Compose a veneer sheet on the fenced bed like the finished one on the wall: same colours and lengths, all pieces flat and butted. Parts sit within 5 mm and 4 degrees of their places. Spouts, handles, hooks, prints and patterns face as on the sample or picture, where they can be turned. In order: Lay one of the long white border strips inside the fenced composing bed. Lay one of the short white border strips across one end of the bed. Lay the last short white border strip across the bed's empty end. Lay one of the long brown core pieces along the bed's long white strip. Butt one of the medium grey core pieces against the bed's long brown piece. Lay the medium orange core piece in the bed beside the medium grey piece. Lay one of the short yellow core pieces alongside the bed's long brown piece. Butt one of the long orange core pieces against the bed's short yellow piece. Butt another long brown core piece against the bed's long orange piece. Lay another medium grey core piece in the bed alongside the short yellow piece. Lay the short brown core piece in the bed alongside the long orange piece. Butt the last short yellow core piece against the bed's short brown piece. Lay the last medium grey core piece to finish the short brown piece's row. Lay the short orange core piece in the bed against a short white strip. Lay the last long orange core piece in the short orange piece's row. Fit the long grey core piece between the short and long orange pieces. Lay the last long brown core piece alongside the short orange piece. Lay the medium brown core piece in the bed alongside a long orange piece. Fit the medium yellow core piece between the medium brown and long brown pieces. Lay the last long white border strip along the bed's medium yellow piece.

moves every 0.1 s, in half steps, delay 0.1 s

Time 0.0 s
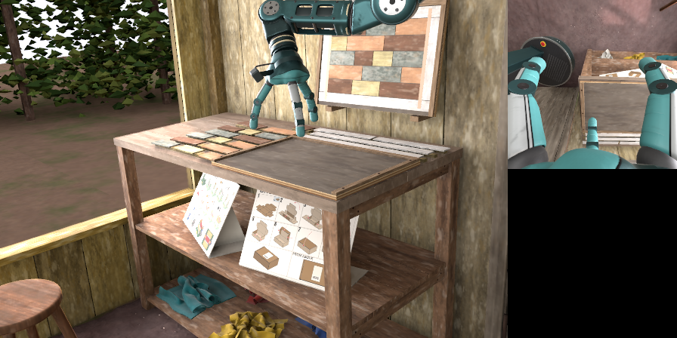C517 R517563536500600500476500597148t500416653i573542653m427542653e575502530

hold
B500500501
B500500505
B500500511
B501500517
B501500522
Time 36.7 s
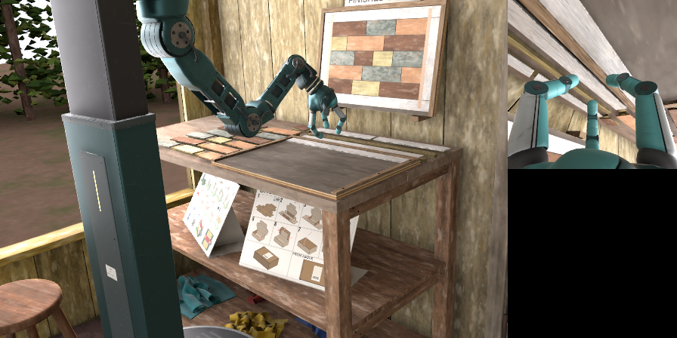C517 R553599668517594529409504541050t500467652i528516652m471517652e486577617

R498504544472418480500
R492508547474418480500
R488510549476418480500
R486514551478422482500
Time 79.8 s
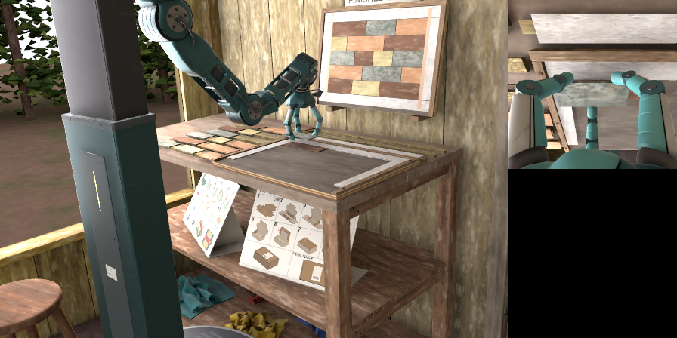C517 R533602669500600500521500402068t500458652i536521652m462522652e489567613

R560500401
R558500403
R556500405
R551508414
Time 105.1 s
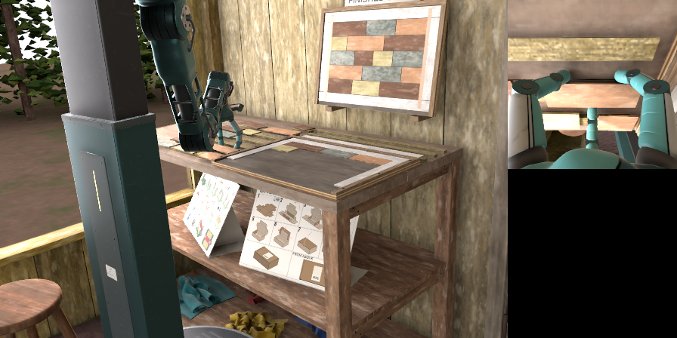C517 R463610680500600500521500402075t500455652i540523652m460523652e454583605

Rt500503499i495497499m505497499
R500494500m506497498
R500484500t500505499i495497499m508495498
R511472493
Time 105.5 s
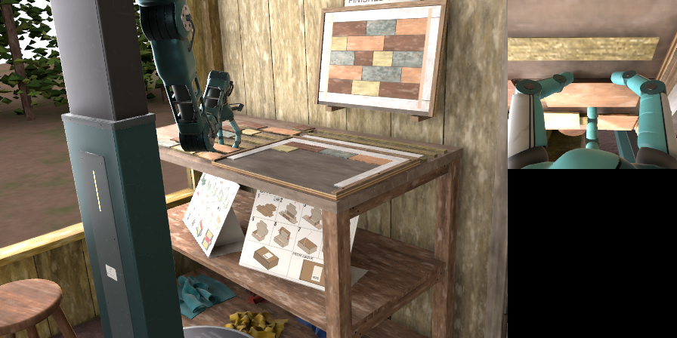C517 R463610680500600500521500402069t500458652i536521652m462522652e454583605

R529464482m507496499
R550466470
R571476458
R586488449t500503500
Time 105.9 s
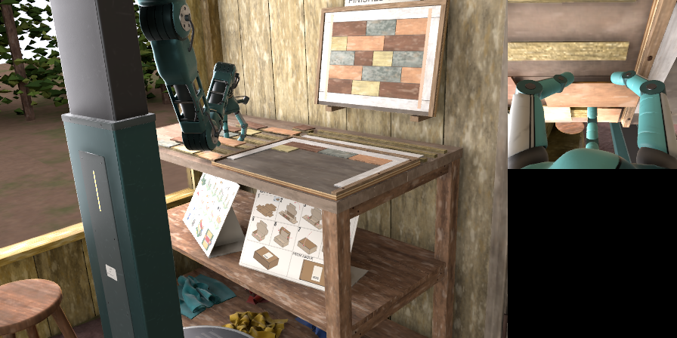C517 R471603675500600500521500402068t500459652i536521652m462522652e456582606

R590496443
R592498442
R592500442
R592500444
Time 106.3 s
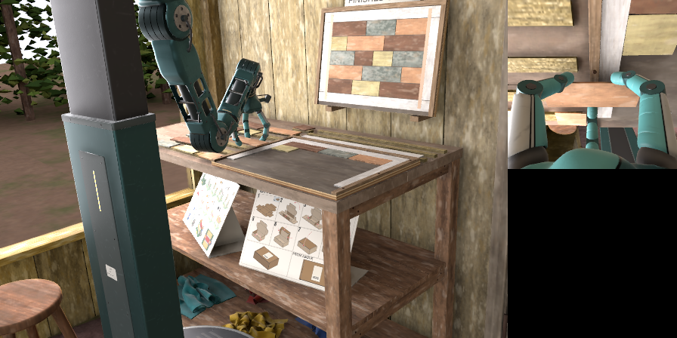C517 R490602663500600501521501402068t500459652i536521652m462522652e463583602

R592498444
R594498444i495499499
R592498442i495499499
R592500442i495499499
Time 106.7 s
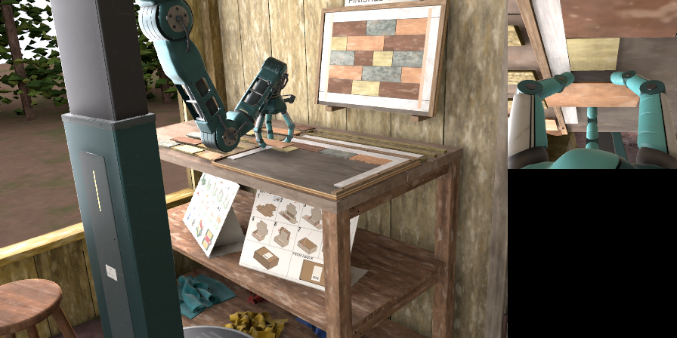C517 R510602651500600500521501402068t500459652i536521652m462522652e471581599

R590500445i496499500
R584506449i496500500
R574514454i496500500
R555520465i496500499
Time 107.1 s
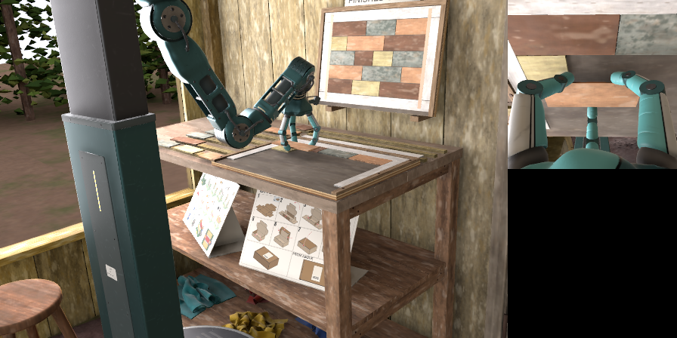C517 R528603640500600500521500402068t500459652i536521652m462522652e481578596

R536524477i496500499
R519520488i496500499
R506514496i496500500
R500508500i496500500
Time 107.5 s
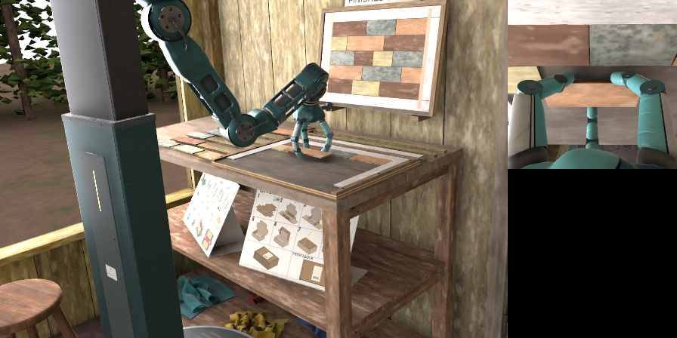C517 R535607636500600500521500402068t500459652i536521652m462522652e485577594

R500504500i496500500m507495499
R500502500i495500499m507495499
Ri495500499m507495499
Ri495500499m507495499
Ri496500500m507495499
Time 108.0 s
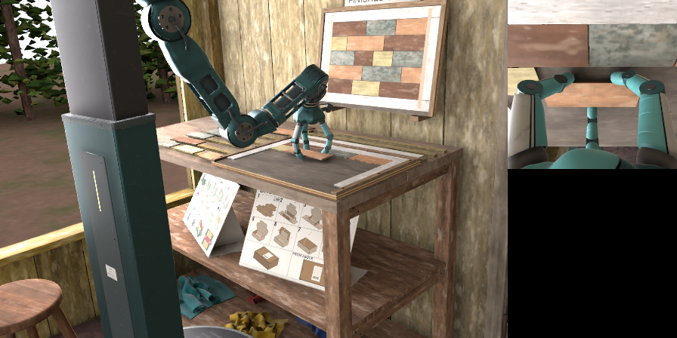C517 R535608636500600500521500402067t500459652i535520652m462522652e484577594

R500500502500498500500i496500500m507495499
Ri496500500m507495499
Ri495500499m507495499
Rt500501500i498500500m503498500
Rt500499500i500500499m501500500
Ri501501500m499500500
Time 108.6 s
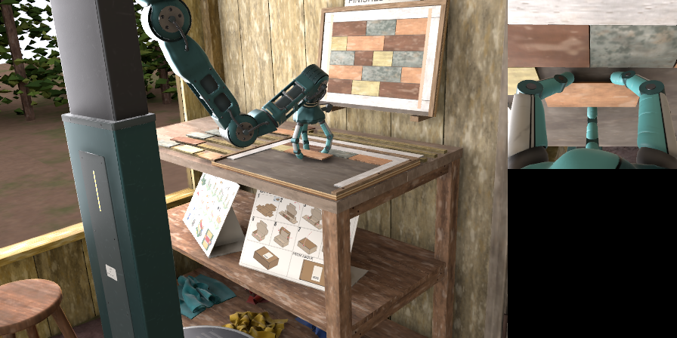C517 R535608636500600500522500402068t500459652i536521653m462522653e484577594

Rt500498500i502501500m499501500
Rt500498500i502501500m498501500
Rt500497500i503502500m497501500
hold
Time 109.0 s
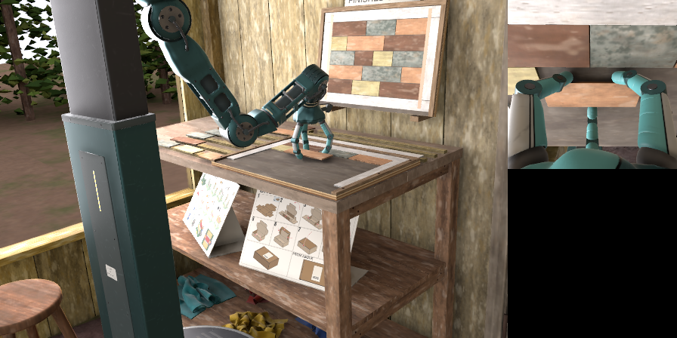C517 R535608636500600500522500402072t500457652i538522652m460523653e485577594

Rm497502500
hold
hold
R500498498504500496500
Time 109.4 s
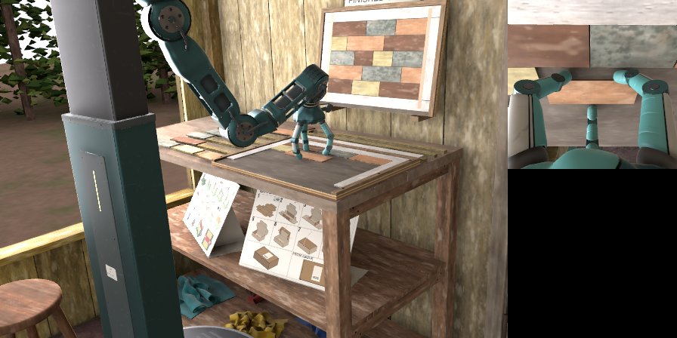C517 R535608636500600500521500402077t500455652i540523652m458524653e484577594

R502494494511500487500
R506492498513500485500
R513496511
R520500520504500498500t500499500m501500500
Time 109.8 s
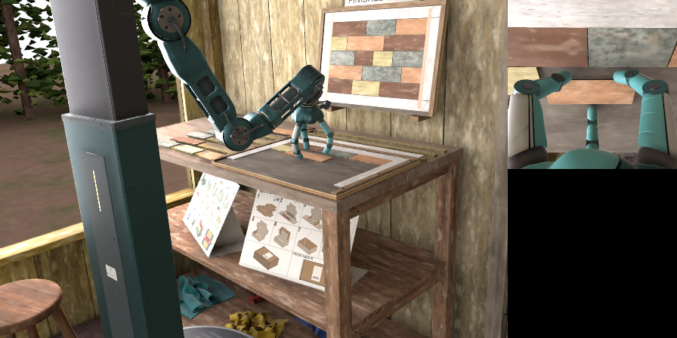C517 R536607636507600506522505402077t500455652i540523652m457525653e482579592

R520502524m502499500
R514502519m503498500
R507502509
Rm504498500
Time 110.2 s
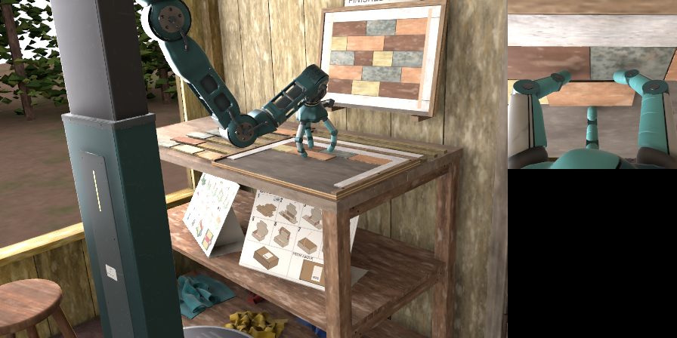C517 R540607640507599507522505403077t500454652i540523652m458524652e484577594

hold
hold
R500494498
R498486496
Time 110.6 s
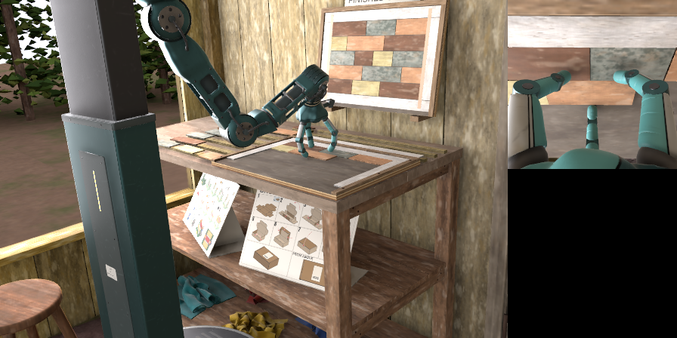C517 R540607640507599507522506403076t500454652i540523652m460523652e485577594

R494470495
R489456491m499500500
R489456491
R491466493
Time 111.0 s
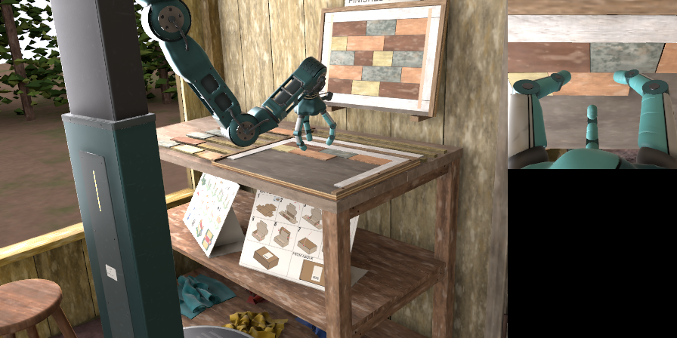C517 R538600638508599508522506403075t500454652i540523652m461523652e485577594

R496482496
hold
hold
hold
B497500504
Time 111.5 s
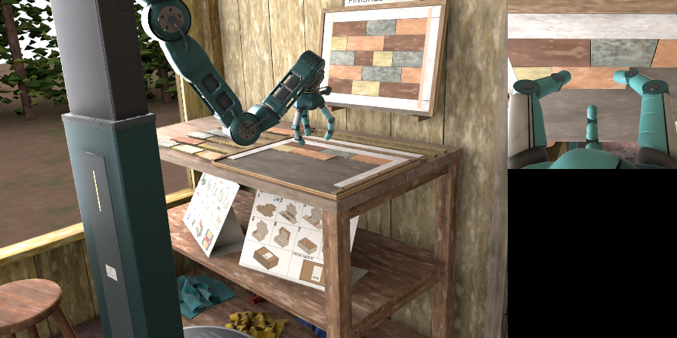C517 R537596638507599508522506403075t500454652i540523652m460523652e486576594

B486500514
B472499531
R494494496 B458498549
R490492497 B447497562
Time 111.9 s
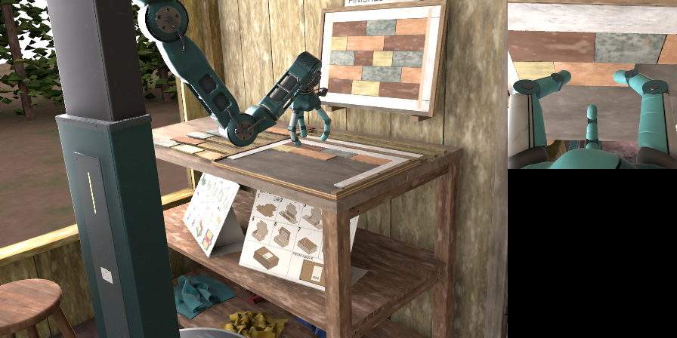C517 R532597638507600507525505403075t500454652i540523652m460523652e482576592

B440496566
B439496568
B442496564
B449496557
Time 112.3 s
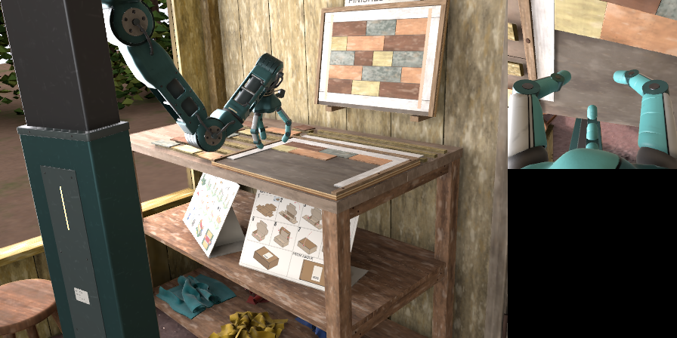C517 R500596635506599509542506409075t500454652i540523652m460523652e460576581

B459497545
B472498528
R504504504 B488499511
R506504504 B504499509
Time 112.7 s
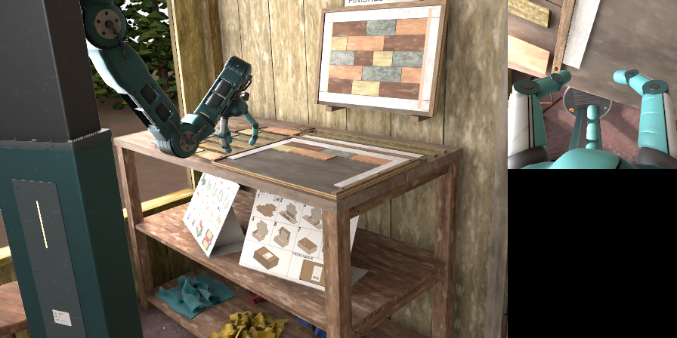C517 R478596629505599510554506416075t500454652i540523652m460523652e446576571

B517499522
R502504506498500500500 B527500542
R498504506 B535501558
B541502567
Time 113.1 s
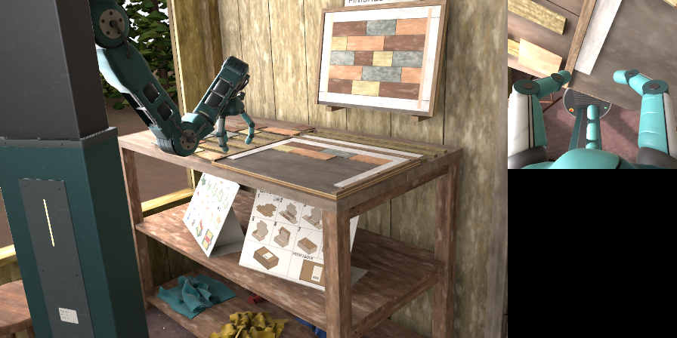C517 R472596641504599510561506421075t500454652i540523652m460523652e444576583

R496500502 B544502570
B542502566
B536501558
B528501546
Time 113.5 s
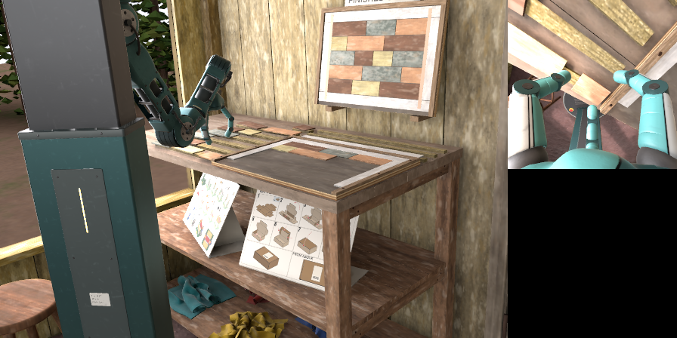C517 R453597669502599510575505434075t500454652i540523652m460523652e437576606

B516500529
R502496494 B509500509
R504496494 B512500485
B526499464
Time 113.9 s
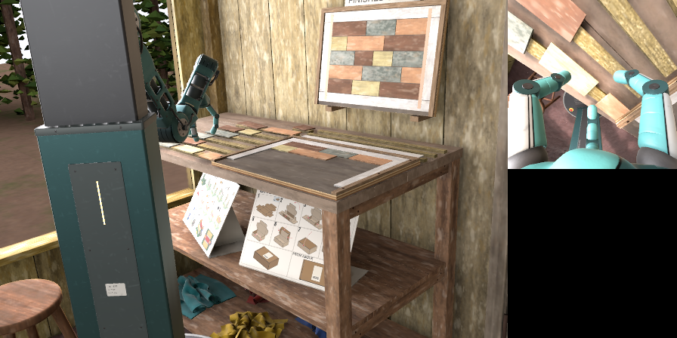C517 R445597678501600510579505439075t500454652i540523652m460523652e434576611

R504504506 B540498449
R505508512 B548498444
B547498445
B539498453
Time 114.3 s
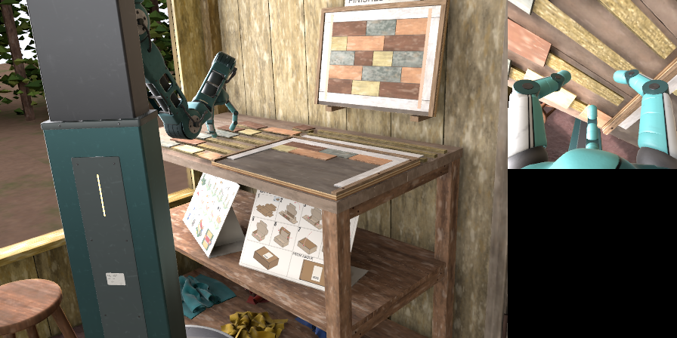C517 R464596687503599510570505429075t500454652i540523652m460523652e444576623

B526499467
hold
R494496495
hold
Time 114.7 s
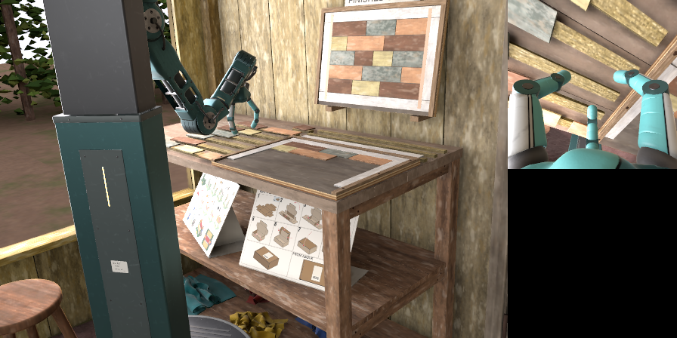C517 R479597694503600509563505423075t500454652i540523652m460523652e452576632

hold
hold
hold
hold
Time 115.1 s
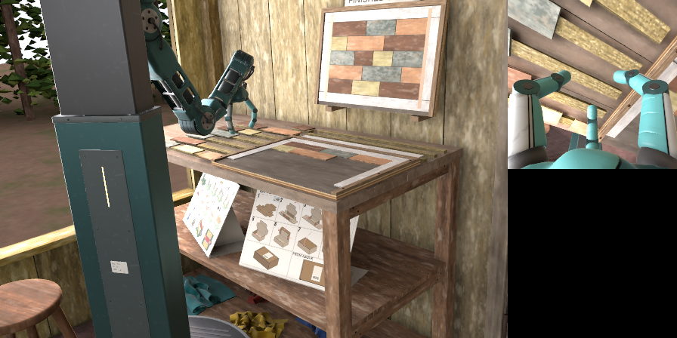C517 R477596693504599510563505423075t500454652i540523652m460523652e451576631

hold
hold
hold
R498502502
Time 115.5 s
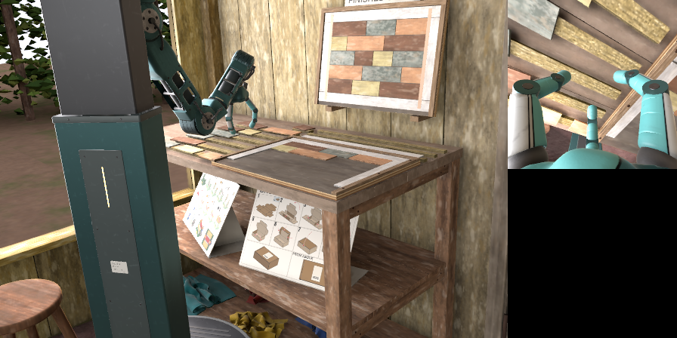C517 R477596693504599510563505423075t500454652i540523652m460523652e451576631

R479504512498506500500t500498500i502501500m498501500
R456506522498512502500
R429510536496520502500t500498500i502501500m498501500
R409514546494526504500
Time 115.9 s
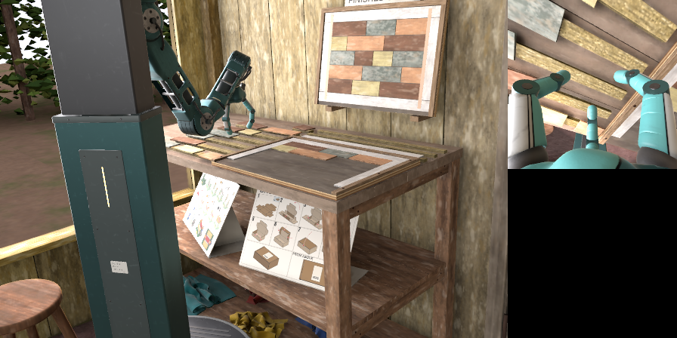C517 R473597695503600509560505420078t500453652i541523652m459524652e449577632

R400516552494530504500
R398516552494530504500
R398516552494530504500
R402516550496528504500
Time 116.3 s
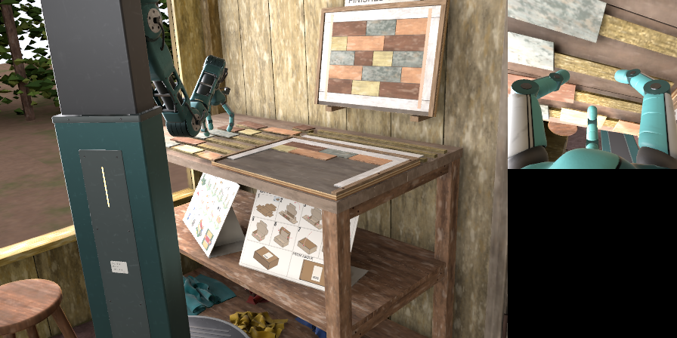C517 R453600705502600503542502409080t500452652i541524652m458524652e439578635

R409516546496520502500
R423514540498512502500
R444510529
R465504519
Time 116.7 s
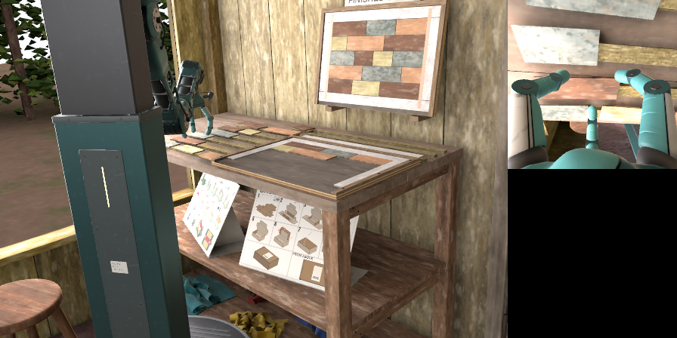C517 R433604715500600500527500404080t500452652i541524652m458524652e430576640

R483500509
hold
hold
hold
